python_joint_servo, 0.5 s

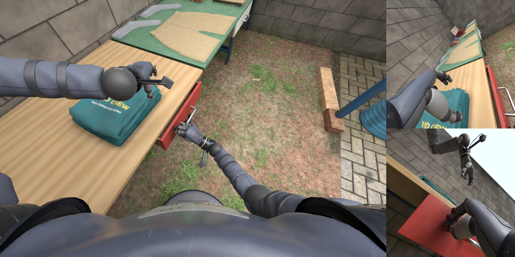R joints 11 -1 -24 49 140 -63 -141, 476 86 731, 44 85 -31, 14 28 95, 0, tips 13 40 124, 23 47 123, 6 49 124, -9 41 60, -21 40 54. L joints 99 48 -109 130 30 -76 96, 526 149 991, 31 1 -95, -95 -1 -31, 80, tips 15 1 124, 24 -94 125, 6 -94 125, -10 -40 66, -21 -39 59. Torso joints 686. Base. Head 0 60. Camera 116 -1 1380, 50 0 -87, 0 -100 0
right.servo_j([0.197, -0.024, -0.424, 0.848, 2.446, -1.101, -2.461])
right.gripper.move(0.000)
right.move_thumb(0.013, 0.040, 0.124)
right.move_index(0.023, 0.047, 0.123)
right.move_middle(0.006, 0.049, 0.124)
right.move_ring(-0.009, 0.041, 0.060)
right.move_little(-0.021, 0.040, 0.054)
left.servo_j([1.730, 0.840, -1.904, 2.271, 0.526, -1.327, 1.681])
left.gripper.move(0.080)
left.move_thumb(0.015, 0.001, 0.124)
left.move_index(0.024, -0.094, 0.125)
left.move_middle(0.006, -0.094, 0.125)
left.move_ring(-0.010, -0.040, 0.066)
left.move_little(-0.021, -0.039, 0.059)
torso.move(0.686)
base.move(0.000, 0.000, 0.000)
head.move(-0.001, 1.047)

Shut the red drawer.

right.servo_j([0.238, -0.035, -0.477, 0.791, 2.511, -1.088, -2.505])
right.move_thumb(0.014, 0.044, 0.123)
right.move_index(0.024, 0.050, 0.125)
right.move_ring(-0.010, 0.041, 0.060)
right.move_little(-0.020, 0.040, 0.055)
left.servo_j([1.727, 0.843, -1.905, 2.268, 0.524, -1.321, 1.680])
left.move_ring(-0.010, -0.040, 0.065)
left.move_little(-0.021, -0.039, 0.060)
